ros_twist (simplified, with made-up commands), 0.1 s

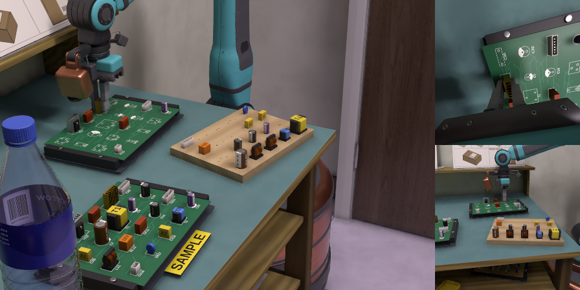R 569 -4 889, 0 0 -100, -21 98 0, 15. Camera 1655 1109 1582, -72 -52 -46, -58 82 -2

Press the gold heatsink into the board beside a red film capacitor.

twist: {linear: {x: 0.003, y: 0.000, z: 0.018}, angular: {x: -0.02, y: 0.02, z: -0.01}}
gripper: {position: 0.030}
